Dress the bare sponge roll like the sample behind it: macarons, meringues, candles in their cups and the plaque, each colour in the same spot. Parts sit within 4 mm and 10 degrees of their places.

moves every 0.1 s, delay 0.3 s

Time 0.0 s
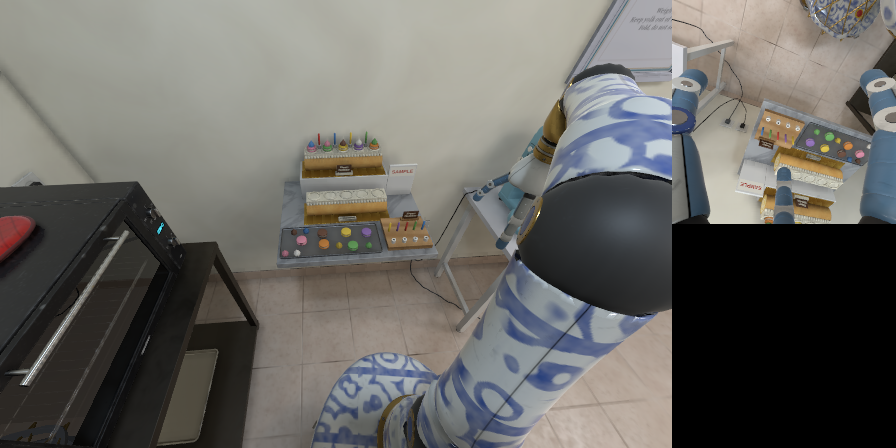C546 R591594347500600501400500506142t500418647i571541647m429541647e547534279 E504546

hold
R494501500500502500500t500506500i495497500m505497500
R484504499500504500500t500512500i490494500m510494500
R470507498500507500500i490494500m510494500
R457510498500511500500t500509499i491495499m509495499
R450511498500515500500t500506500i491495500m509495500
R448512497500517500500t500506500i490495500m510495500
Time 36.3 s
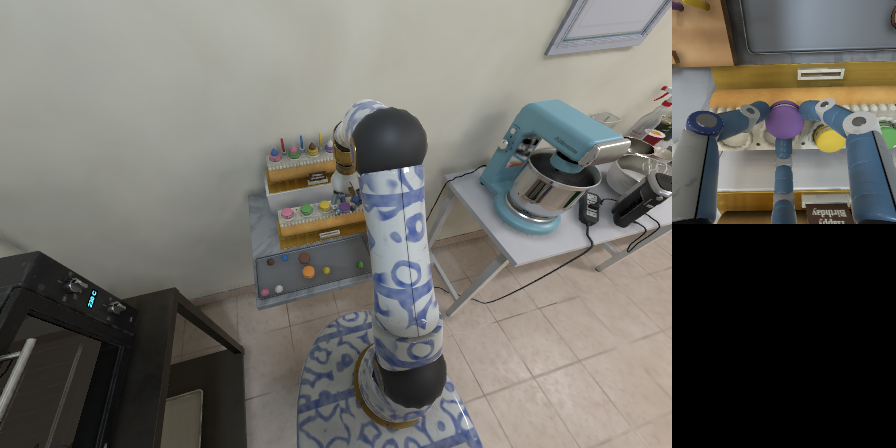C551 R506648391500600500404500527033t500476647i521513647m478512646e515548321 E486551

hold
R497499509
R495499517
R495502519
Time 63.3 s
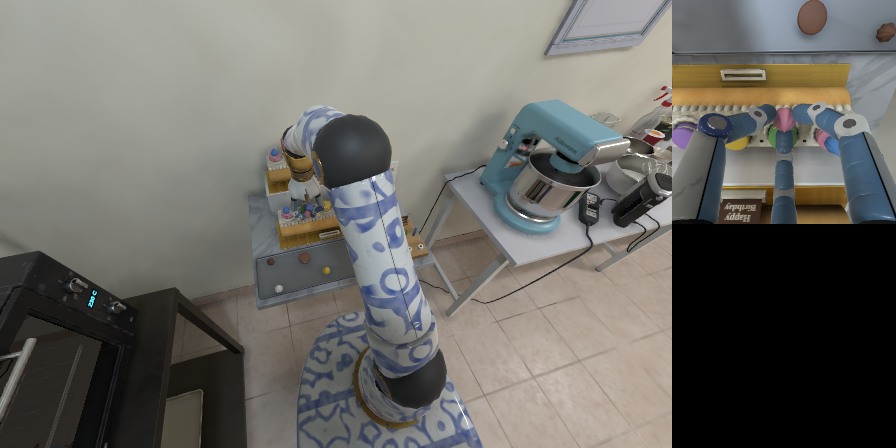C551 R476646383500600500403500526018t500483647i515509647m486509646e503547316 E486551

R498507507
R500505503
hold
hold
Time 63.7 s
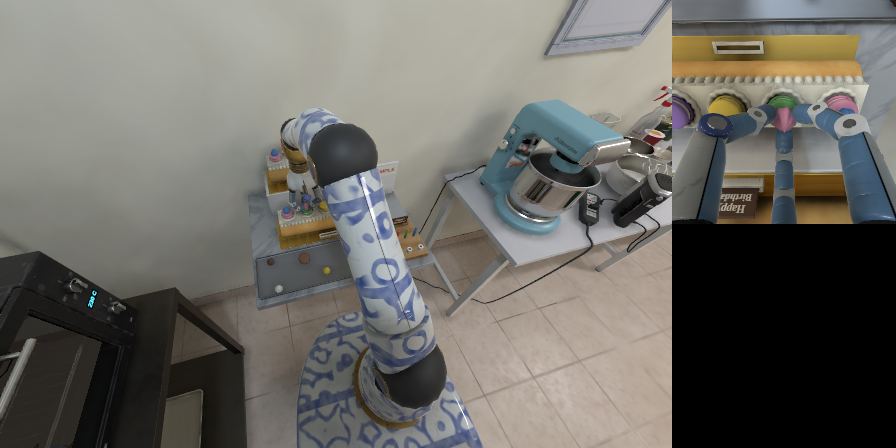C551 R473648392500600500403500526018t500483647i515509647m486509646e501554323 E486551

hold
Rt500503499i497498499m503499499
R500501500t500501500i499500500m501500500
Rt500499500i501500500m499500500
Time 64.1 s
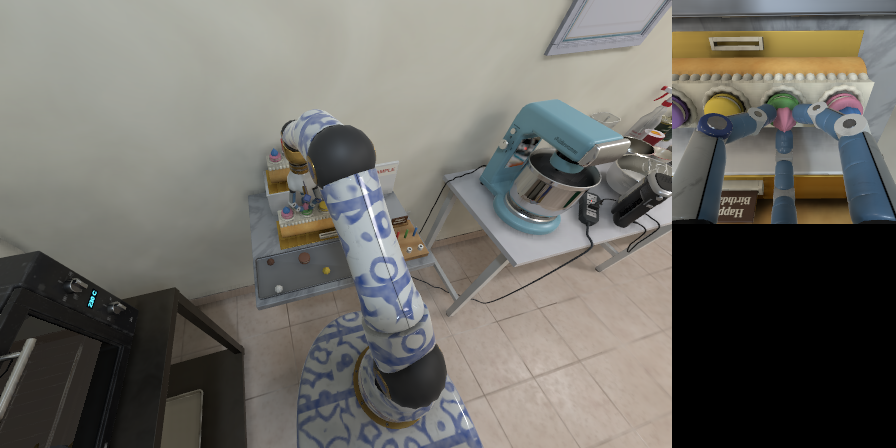C551 R473650393500600500403500526018t500483647i515509647m486509646e501555324 E486551

Rt500498500i502501500m498501500
Rt500497500i502501500m498501500
Rt500497500i503502500m497502500
Rt500496500
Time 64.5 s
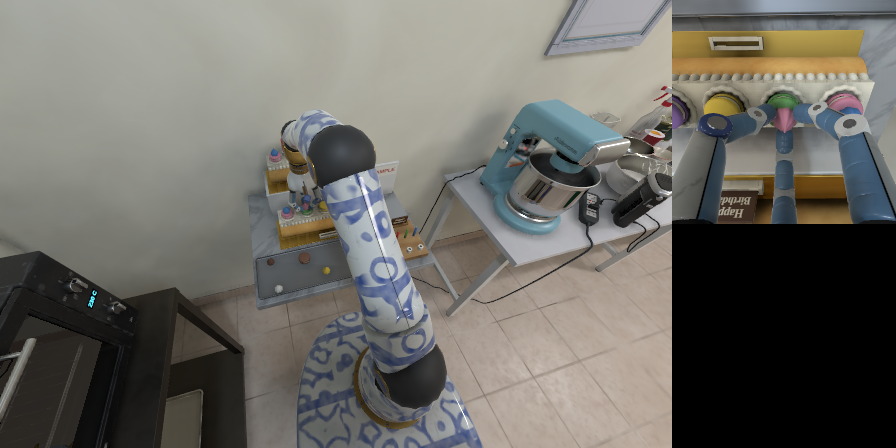C551 R473650393500600500403500526020t500482647i516510647m485509647e501555324 E486551

Rm497501500
R500498500
R500489500
R500480499500501500500
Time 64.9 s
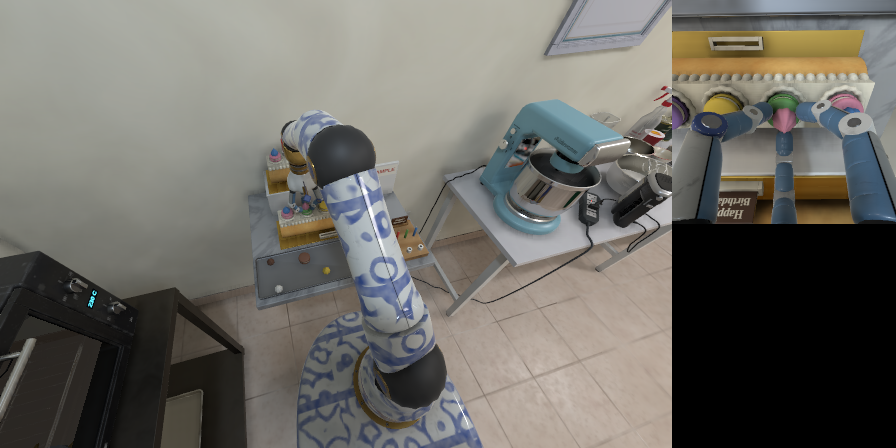C551 R473650393500600500403500526027t500478647i519511647m482511646e501555324 E486551

R496475494500506500500
R491477488500510500500
R486489481500514500500
R483504477500517499500
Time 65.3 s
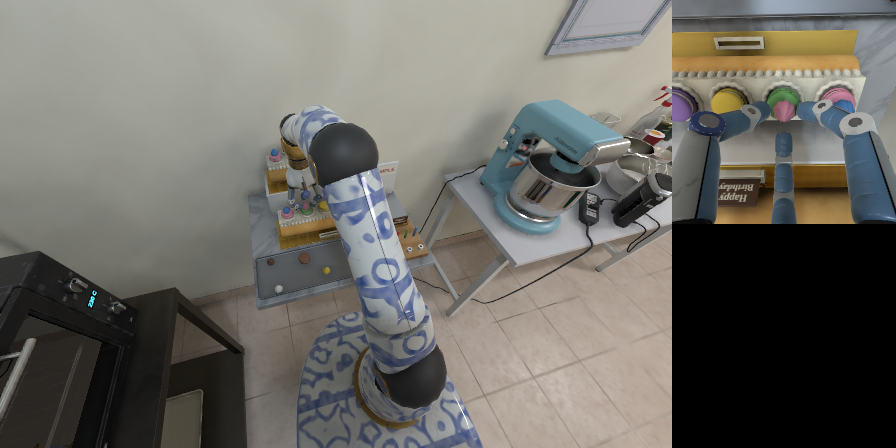C551 R472643392500600500405499530029t500477647i519512647m480511647e501552321 E486551

R483513477499518499500
R484516478499517500500
R485517480500517500500
R486517481500518500500
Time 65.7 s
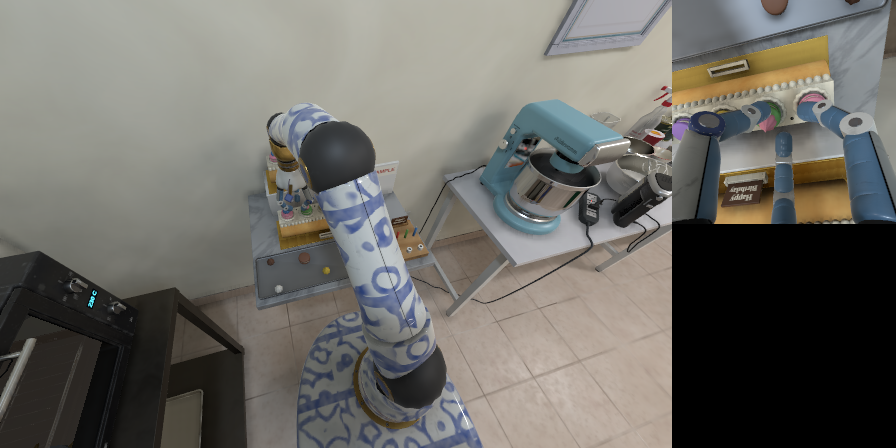C551 R467642384500600500412500548029t500477647i519512647m480511647e499549316 E486551

R486518481500518500500
R487518481500518500500
R487517482500518500500
R486517482500517500500
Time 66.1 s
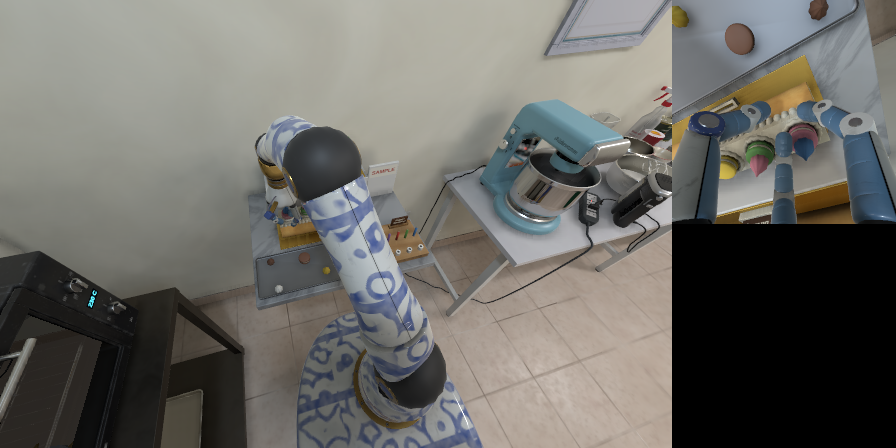C551 R461649375500600500428500570029t500477647i519512647m480511647e495549313 E486551

R486518480500517500500
R485519479500517500500
R483519477500517500500
R483517477500516500500
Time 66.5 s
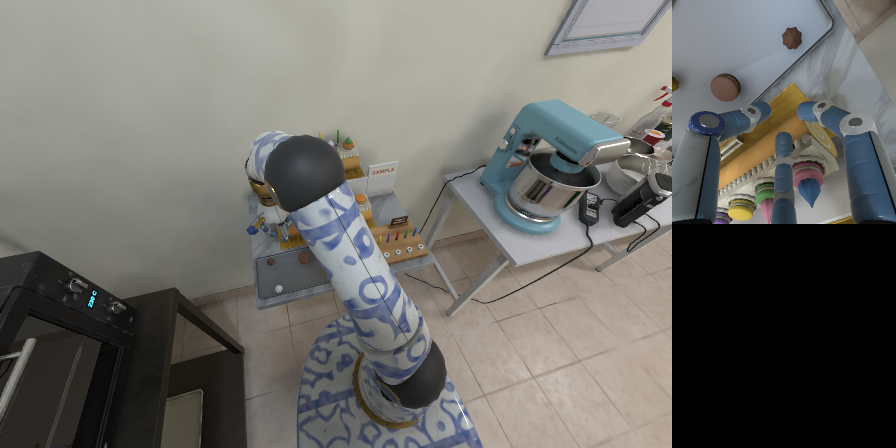C551 R454657367500600500449500586029t500477647i519512647m480511647e490550310 E486551

R486512481501511500500
R491507486500506500500
R495503493500503501500e495501494
hold
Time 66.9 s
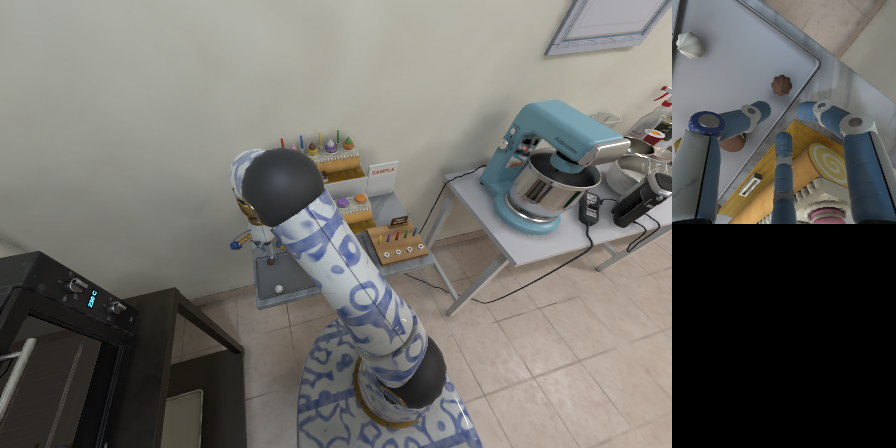C551 R448665358501600500472500596029t500477647i519512647m480511647e484552306 E486551

hold
hold
R500505500
R500511499
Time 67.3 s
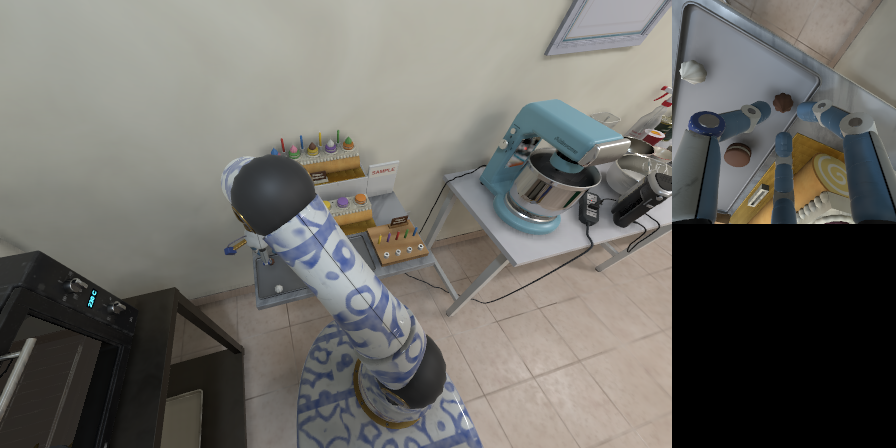C551 R446666355500600500475500597029t500477647i519512647m480511647e481552303 E486551

R501516500
R501518500
R501514500
R500509500
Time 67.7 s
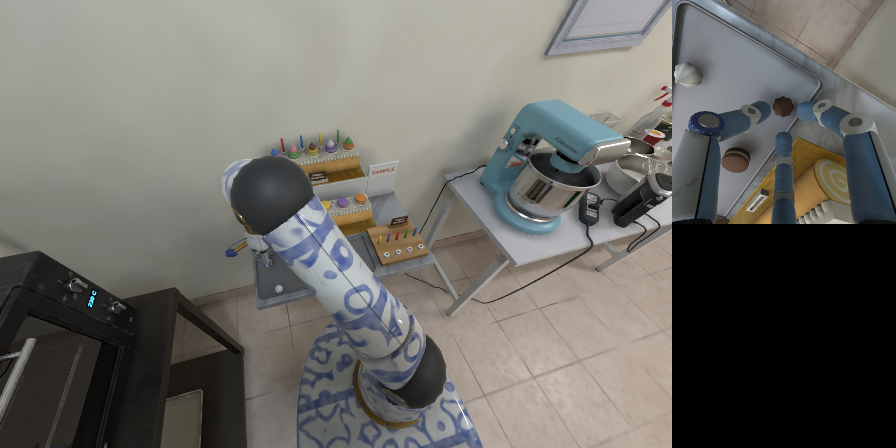C551 R446670355500600500475500597029t500477647i519512647m480511647e480554305 E486551

R500504500
hold
R500502500i501500500
Rt500500499
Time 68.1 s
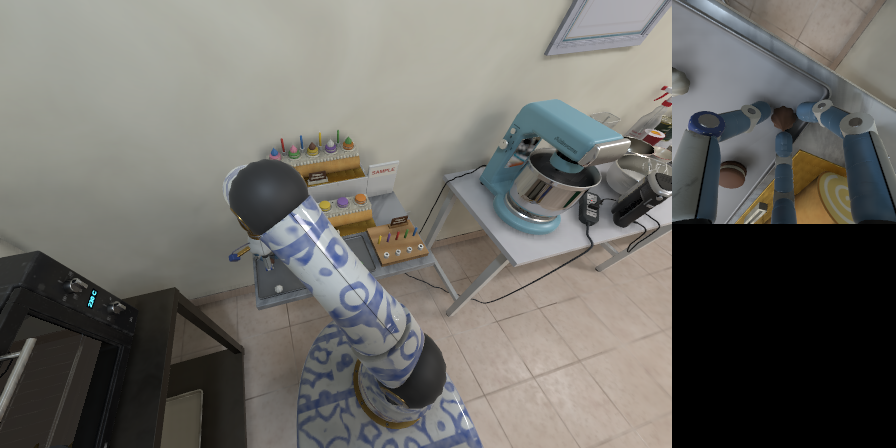C551 R446674355500600500475500597029t500477647i519512647m480511647e478556306 E486551

Rt500504500i498498500m502499500
Rt500505500i496497500m504498500
R500501499
Rt500505500i496498500m504498500
Rt500505500i496498500m504498500
Rt500501500i499499500m501500500
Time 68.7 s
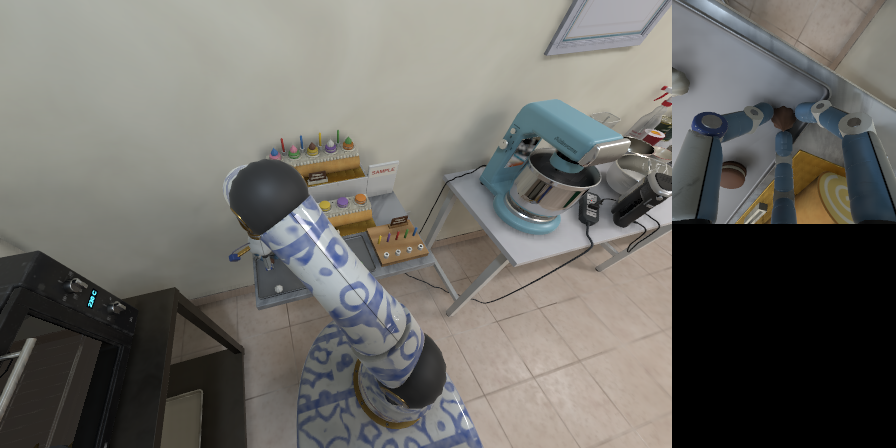C551 R446674355500600500475500597024t500480647i517510646m482510646e478556307 E486551

Rt500503498i495497498m505497498
Rt500504498i494496497m505497497
Rt500506498m506496497
R500499500
R502491502500499500500
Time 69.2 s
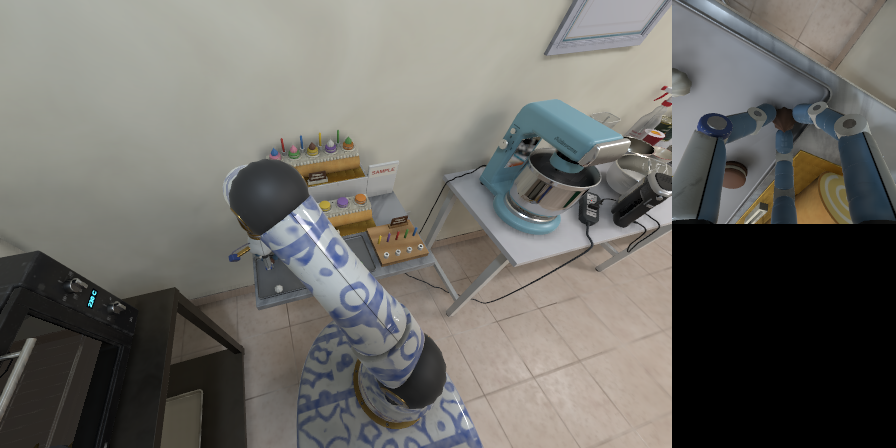C551 R446674355500600500475500597019t500482647i515509647m485509647e478556306 E486551

R504482504500497500500
R512475508500491500500
R519472513500486500500
R523474515500484500500
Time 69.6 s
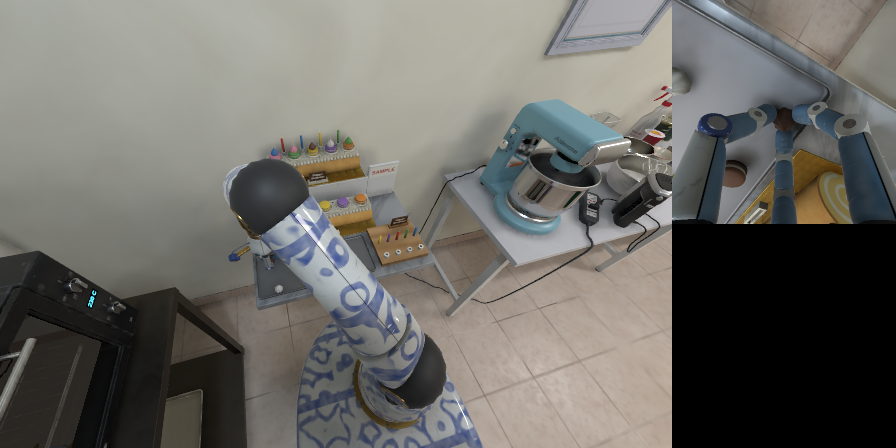C551 R446673355500600500475500597018t500483647i515509646m485509646e479555306 E486551

R523478515500483499500
R523482515499483499500
R523485515499483500500
R523486516500483500500
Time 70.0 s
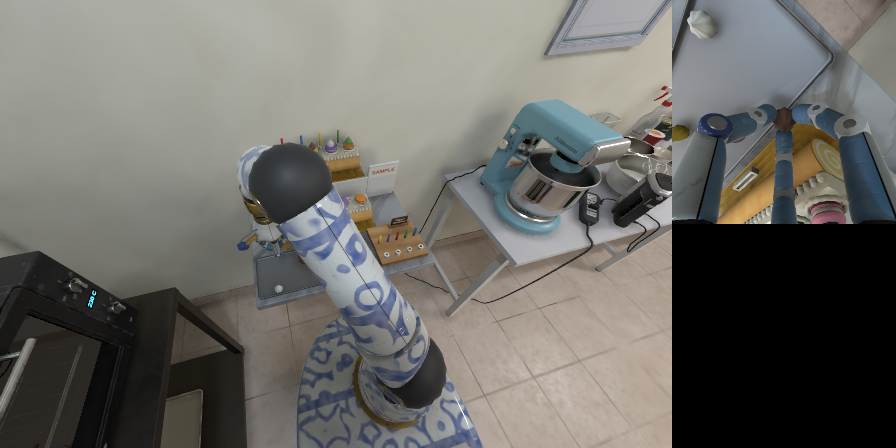C551 R453662360499600500458499591018t500483647i515509646m485509646e487549306 E486551

R523486515500483500500
R523487515500483500500
R523488515500483500500
R524490516500484500500
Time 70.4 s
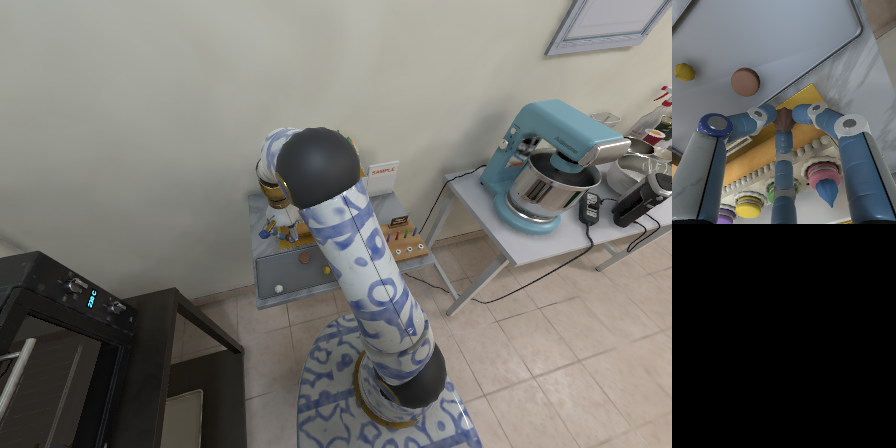C551 R463655366500600500436500577018t500483647i515509646m485509646e495546308 E486551

R524490517500484500500
R526491517500483499500
R527492517500483499500
R528494519500484500500
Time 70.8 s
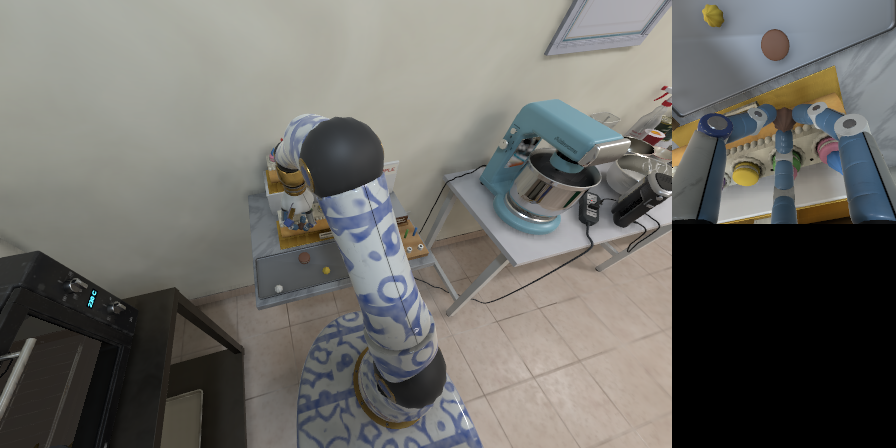C551 R473650373499600500419500558018t500483647i515509646m485509646e501545311 E486551

R528496519500485500500
R522499515500490500500
R515501509500495500500
R507501504
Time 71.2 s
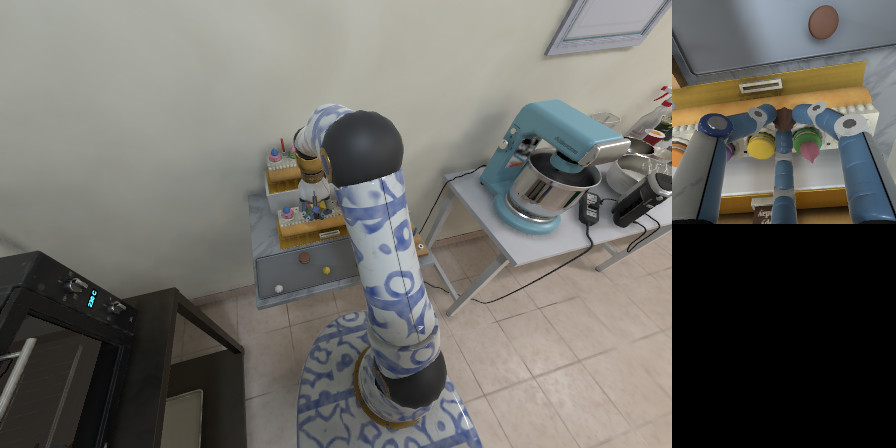C551 R485646381500600500407500536018t500483647i515509646m485509646e507545314 E486551

hold
R500500500
Ri494495497m505498498
R500499502
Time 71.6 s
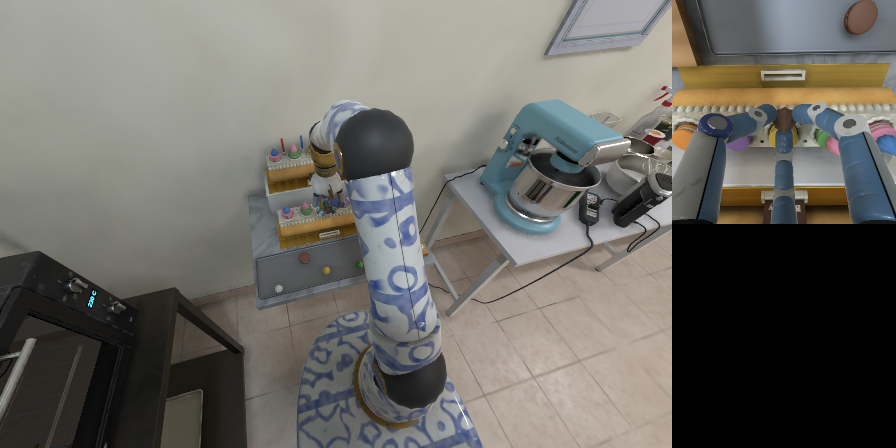C551 R492646386500600500404500527018t500483647i515509646m485509646e510546317 E486551

R497499511
R495500520
R494503524
R494505522e492515516
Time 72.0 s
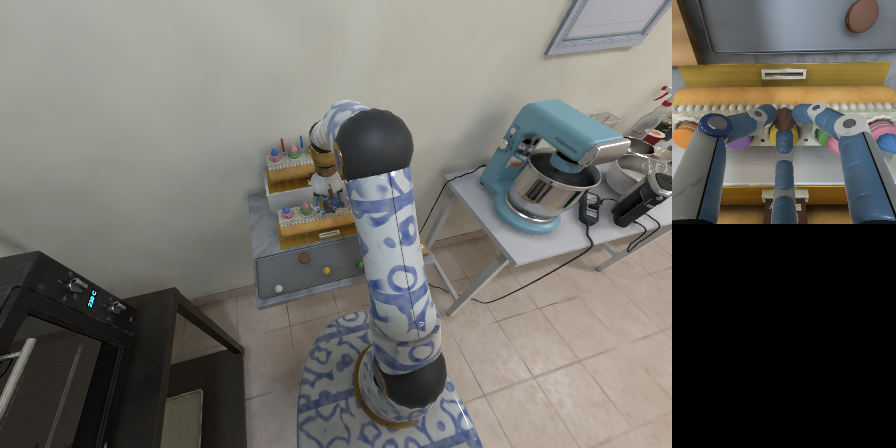C551 R491646388500600500404500527018t500483647i515509646m486509646e510547318 E486551

R496507515
R498508507
R500505502
hold
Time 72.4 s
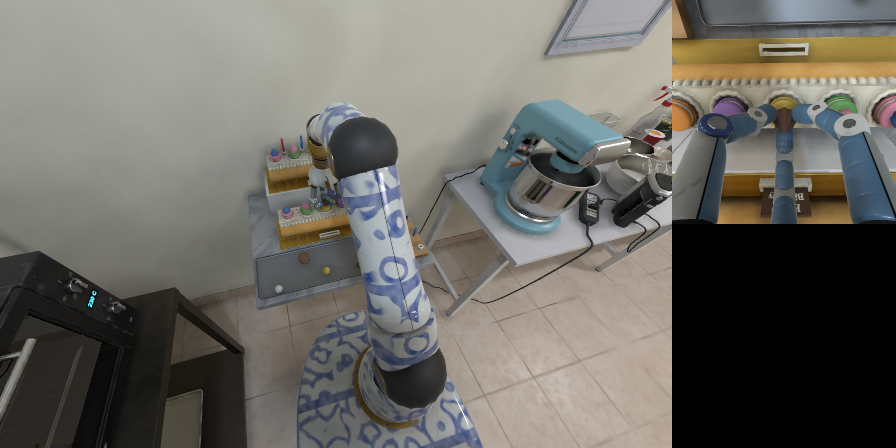C551 R489648396500600499404500527018t500483647i515509646m486509646e507553325 E486551

hold
hold
Rt500504498i495497498m504498498
R500501500t500501499i498499499m501499499
Rt500499500i501500500m499500500
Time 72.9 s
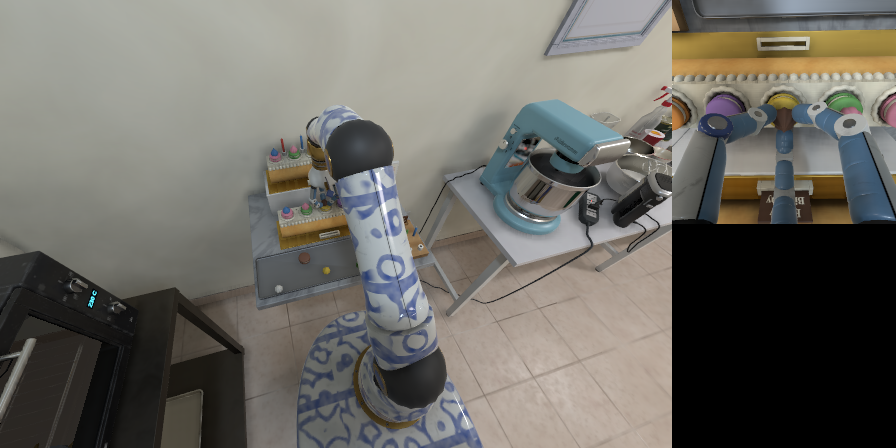C551 R489650397500600500404500527018t500483647i515509646m486509646e507554326 E486551

Rt500499500i501501500m499501500
Rt500498500i502501500m498501500
Rt500497500i502501500m498502500
Rt500496500i504502500m496502500
Rt500496500i502501500m497501500
R500498500i502501500
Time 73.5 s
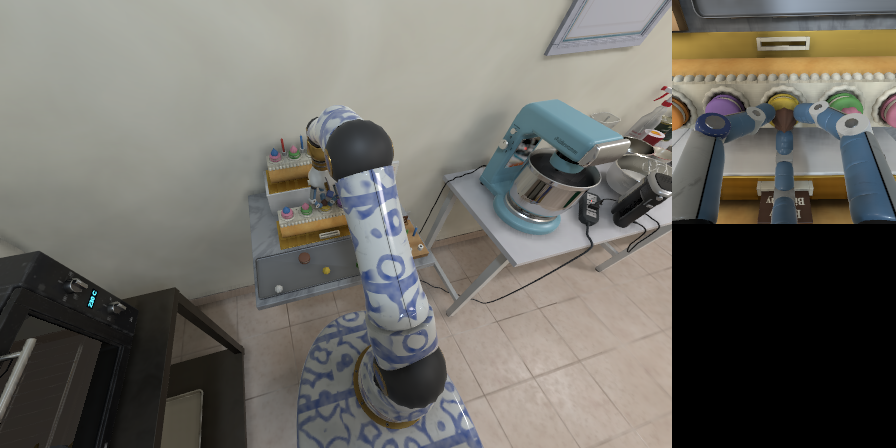C551 R489650397500600500404500527023t500481647i517510647m483510646e507554326 E486551

R500489500t500499500
R499478498
R495471489
R489469478
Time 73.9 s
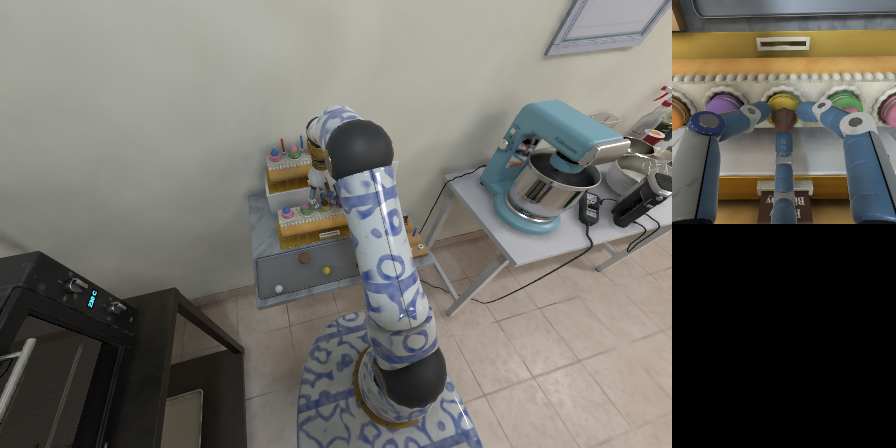C551 R489649397500600500404500527029t500477647i519511647m481511646e507554326 E486551

R482480465
R477494455
R475506450
R475512451
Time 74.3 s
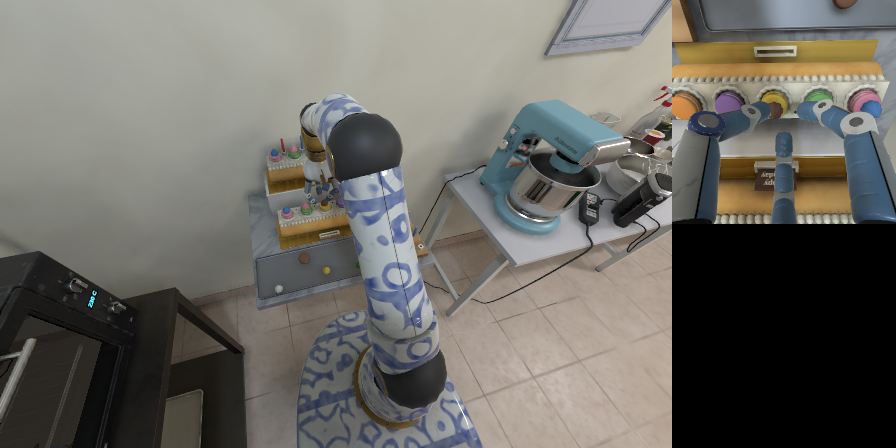C551 R485638390500600500404500527029t500477647i520511647m481511646e508548319 E486551

R475517452
R476520453
R477523454
R477525455
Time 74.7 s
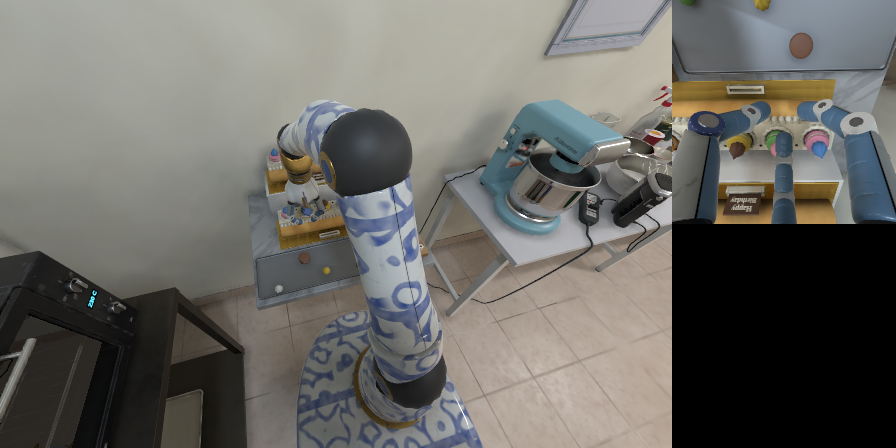C551 R473642367500600500404500527029t500477647i520511647m481511646e506540304 E486551

R478527457
R479529458
R481529462
R484526468
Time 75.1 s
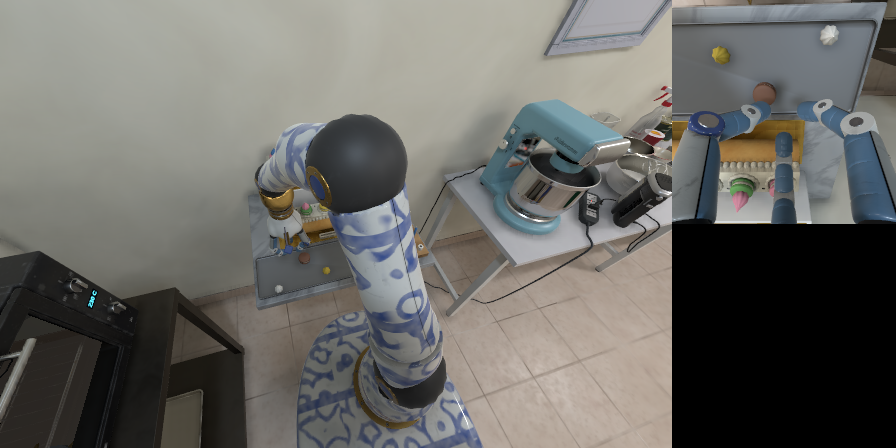C551 R465651349500600500404500527029t500477647i520511647m481511646e504539300 E486551

R489520477
R493513486
R497507493
hold
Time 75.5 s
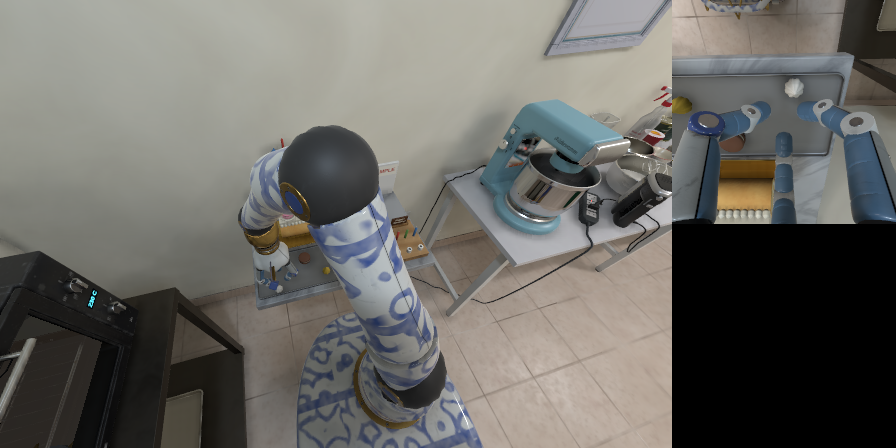C551 R457663334500600500404500527029t500477647i520511647m481511646e498540298 E486551

hold
hold
hold
R499505502
R498510504
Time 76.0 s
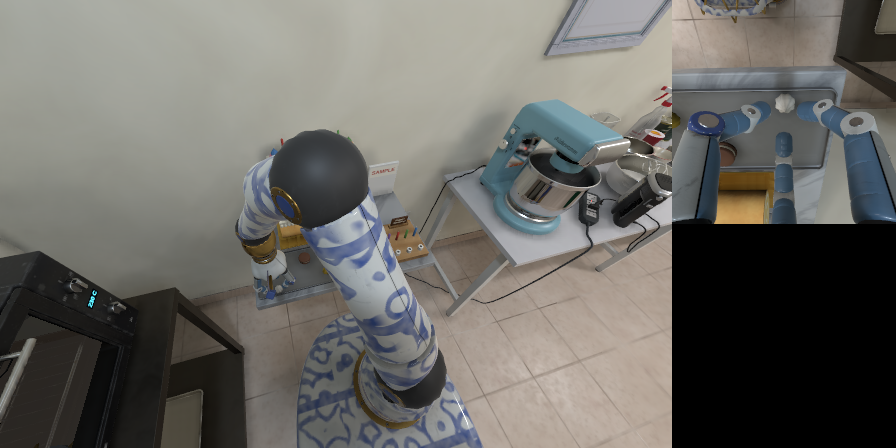C551 R456666331500600500404500527029t500477647i520511647m481511646e495541298 E486551

R498514504
R499516503
R500512502
R500507501
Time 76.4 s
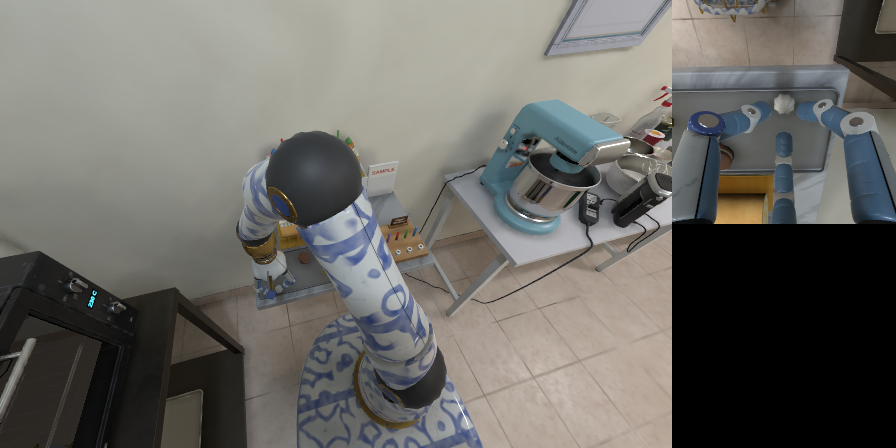C551 R455670333500600500404500527029t500477647i520511647m481511646e493543300 E486551

R500505500
R500505501
R500504501
hold
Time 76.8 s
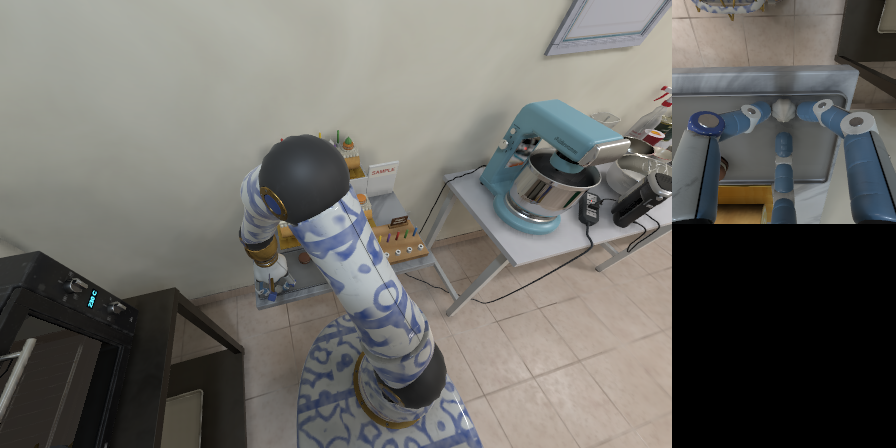C551 R455674333500600500404500527029t500477647i520511647m481511646e491545302 E486551

hold
Rt500506500i496497500m504498500
R500500500
hold
Rt500500499i500500499m504498500
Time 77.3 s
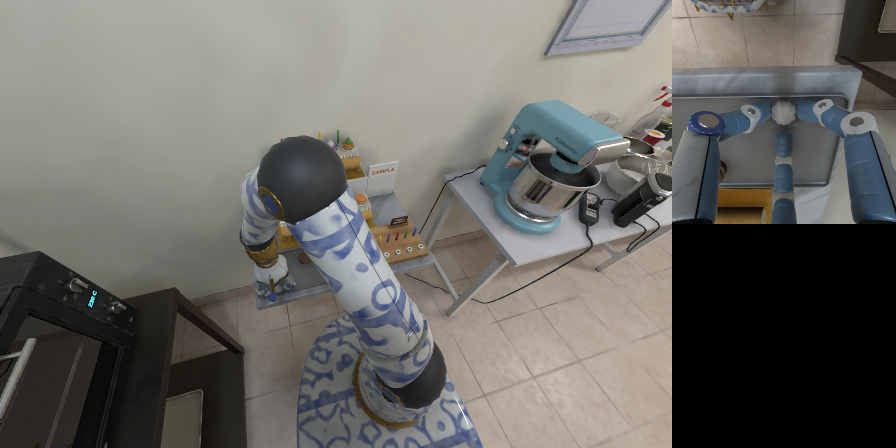C551 R455675333500600500404500527029t500477647i520511647m481511646e490546303 E486551

Rt500500499i500500499m504498500
Rt500504499i497498499m501499500
Rt500507498i493495498m503498498
Rm503498498
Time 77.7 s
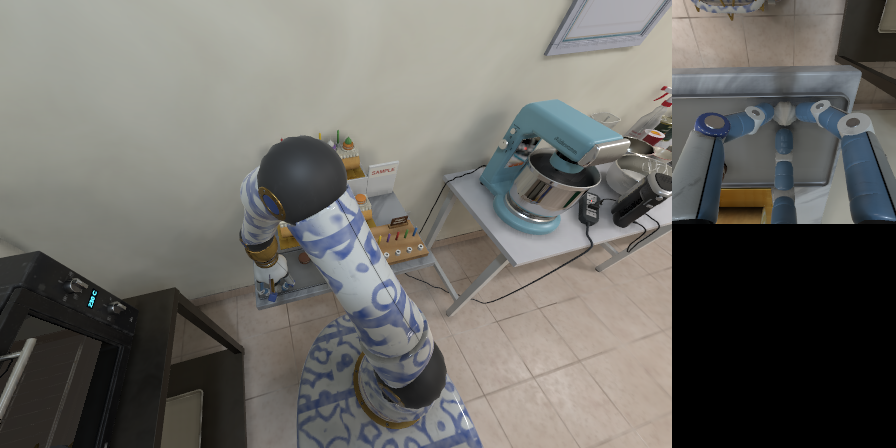C551 R455675333500600500404500527023t500480647i518511647m485509646e490546303 E486551

hold
hold
hold
hold
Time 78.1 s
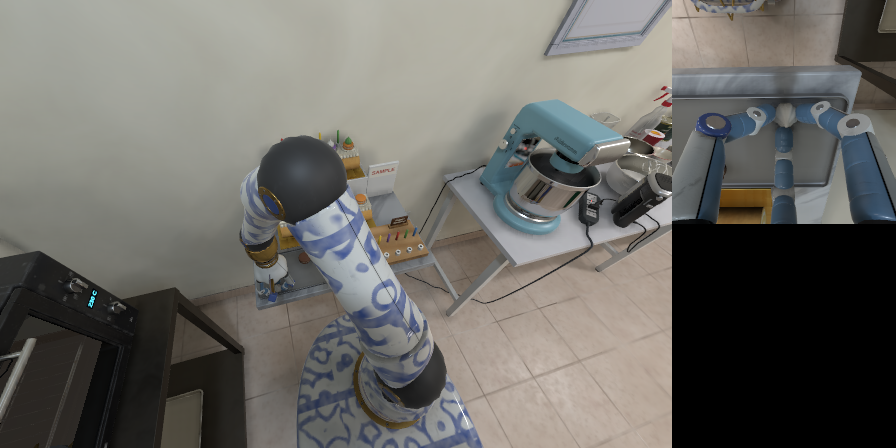C551 R455675333500600500404500527018t500482647i517511647m488507645e490546303 E486551

hold
hold
Ri495493497m501500499
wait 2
R502490501
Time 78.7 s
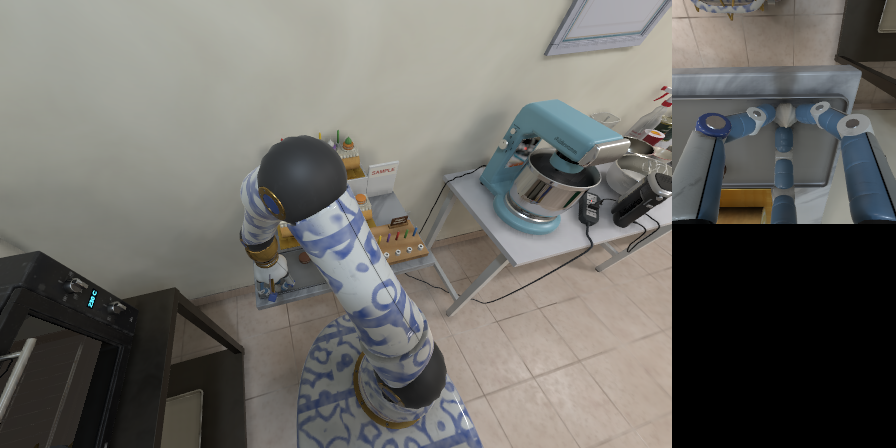C551 R455675333500600500404500527018t500482647i517511647m489507645e490546303 E486551

R504479504
R513470514
R521467524e522487492
R528470531
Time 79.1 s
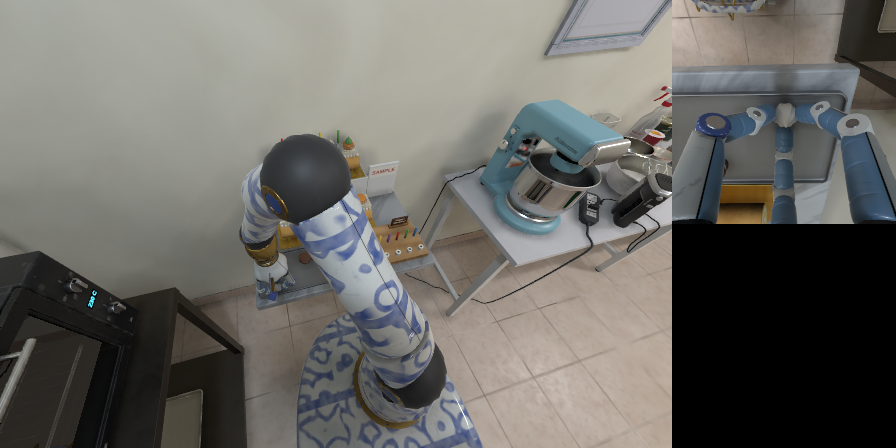C551 R456672334500600500404500527018t500482647i517511647m489507644e491545302 E486551

R531474533
R533478536
R534482537
R534484537
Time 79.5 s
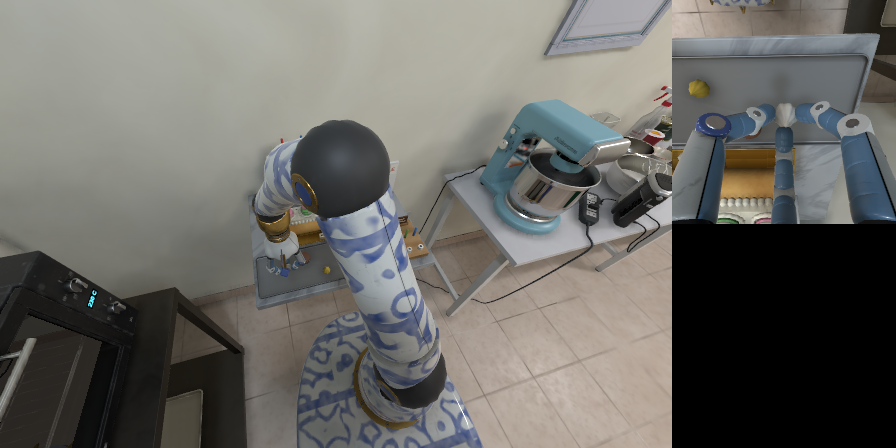C551 R467657346500600500404500527018t500482647i517511647m489507644e503539300 E486551

R535486538
R536488538
R536490539
R536492539i496492497m501501500
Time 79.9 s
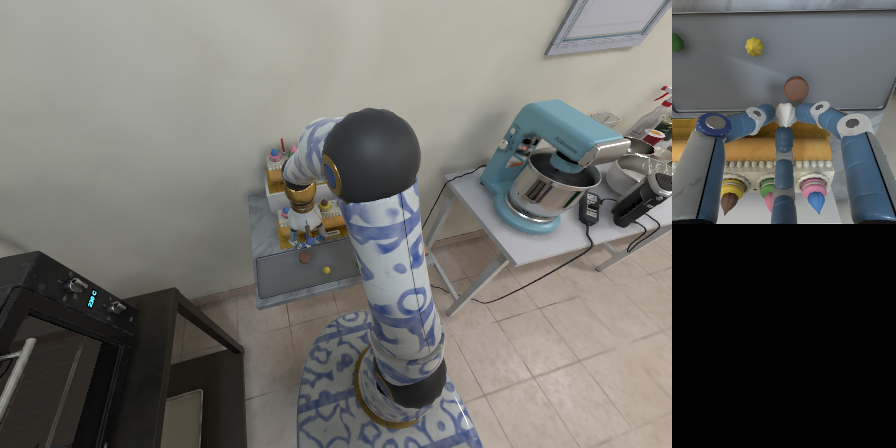C551 R480651360500600500404500527018t500482647i517511647m489507644e508539303 E486551

R536494538
R533497535i495493497m501499500
R528499530
R520500522
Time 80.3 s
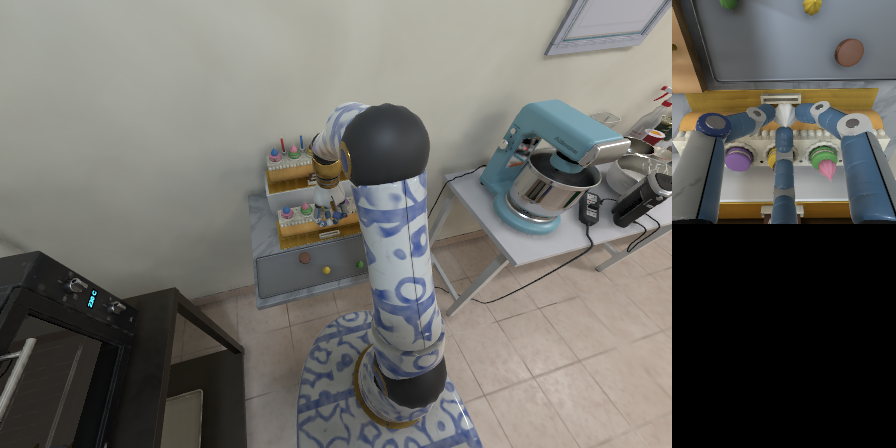C551 R495647377500600499404500527018t500482647i517510647m489507644e512541310 E486551

R513501514
R506501506
hold
hold
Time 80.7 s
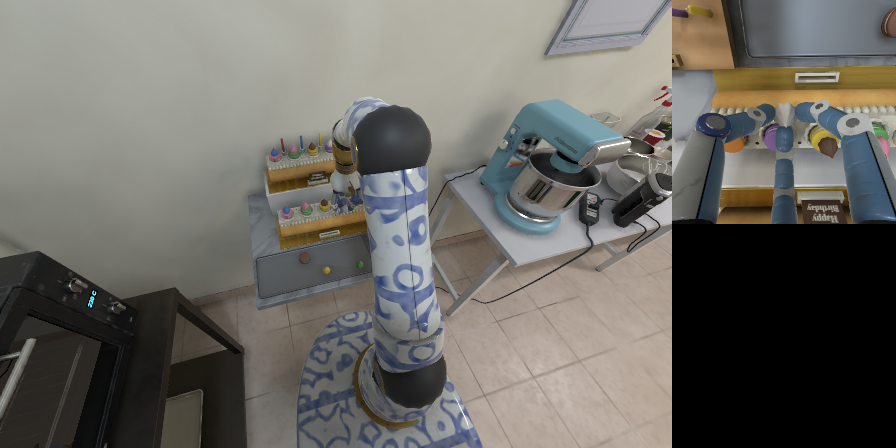C551 R506646389500600499404500527018t500482647i518510647m489507645e516546319 E486551

R497500512
R495500524
R494503528
R495505524
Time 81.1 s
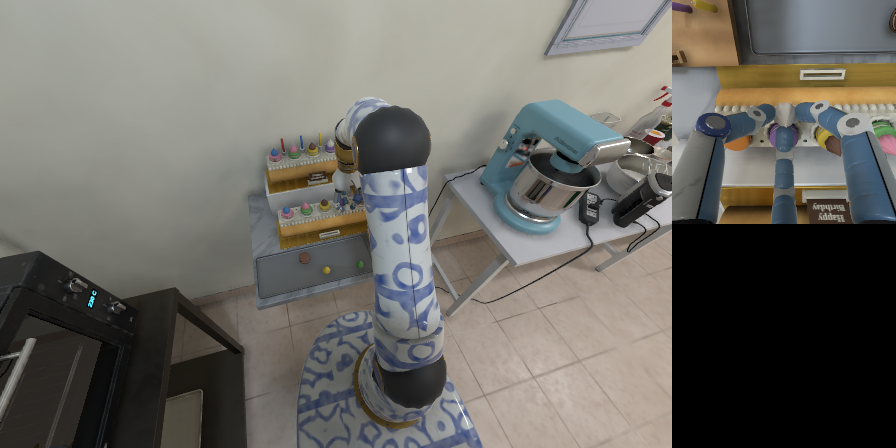C551 R507646390500600500404500527018t500482647i518510647m489507645e516546319 E486551

R496507516
R498507508
R499505502
hold
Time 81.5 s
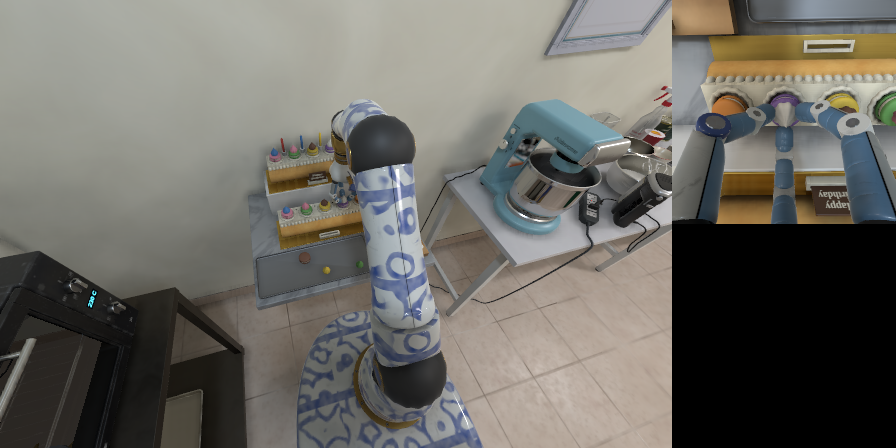C551 R504648401500600499404500527018t500482647i518510647m489507645e514553327 E486551

R500500500m501501499
hold
Rt500503499i496495498
Rt500501499i499498499m500499500
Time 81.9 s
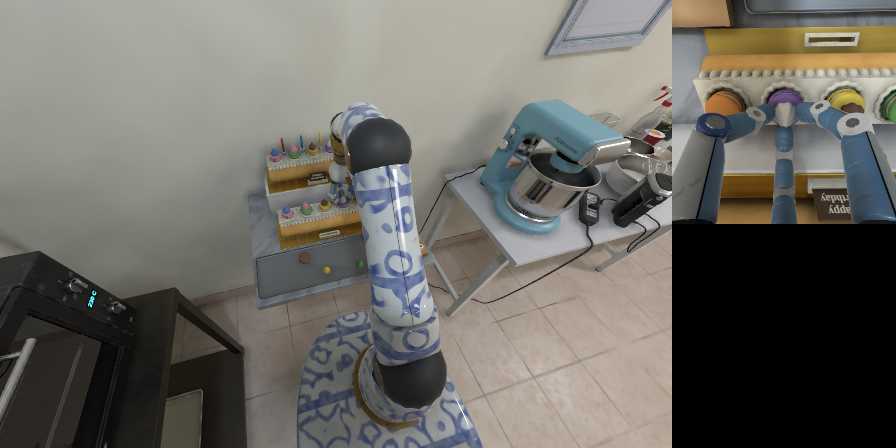C551 R504649402500600500404500527018t500482647i518510647m489507645e514555329 E486551

R500500500t500499500i501500500m499499501
R500501500t500499500i501501500m498500501
Rt500498500i502501500m497501501
Rt500498500i502501500m497502500
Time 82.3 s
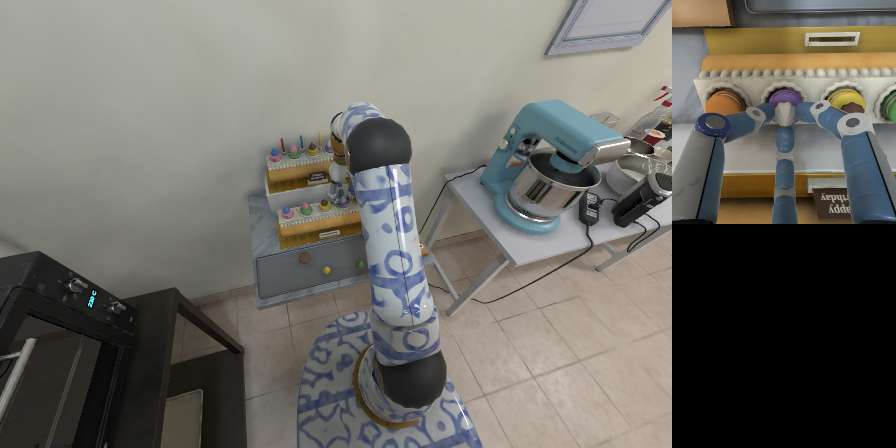C551 R504649402500600500404500527019t500481647i518511647m489507644e514555329 E486551

Rt500497500i503501500m497502500
Ri501501500m496502501
R500498500i499500500m495502502
R500490500
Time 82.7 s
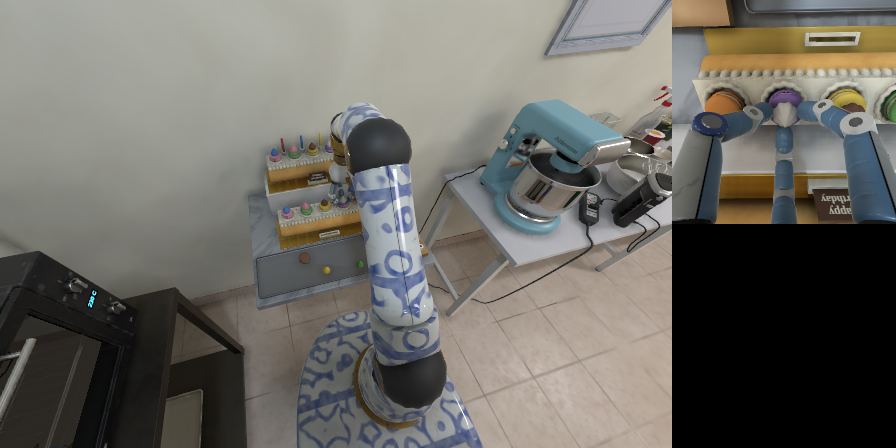C551 R504650402500600500404500527023t500479647i520512647m487508645e514555329 E486551

R500481499m497502501
R502475493m498501500
R504477486
R507490474
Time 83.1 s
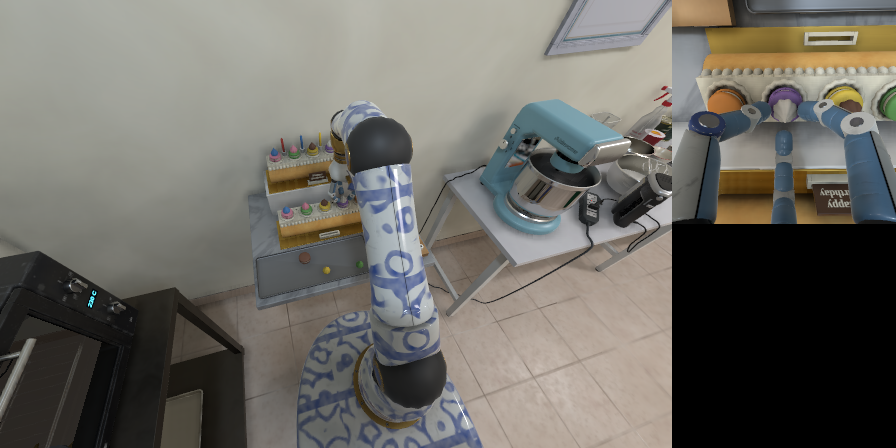C551 R504647402500600500404500527028t500477647i520512647m482510646e514555328 E486551

R509506464
R510518459e502482476
R511524457
R511528457
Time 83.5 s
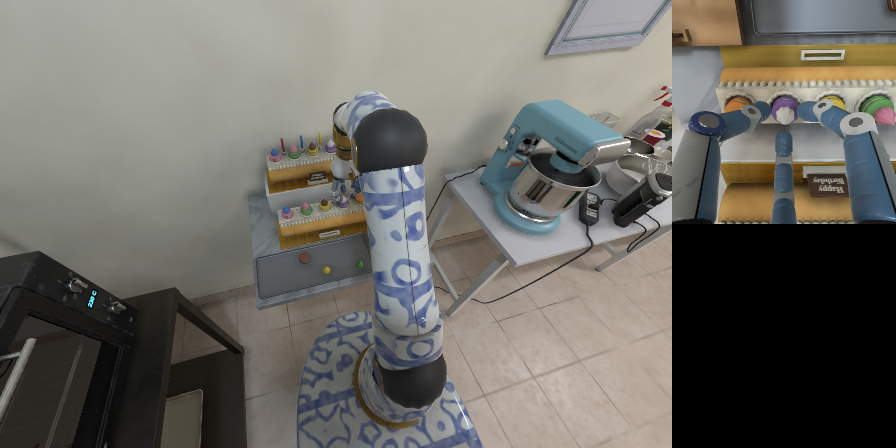C551 R507642392500600500404500527029t500477647i520512647m481511646e516546319 E486551

R511529458
R511529458
R511528459
R510523462
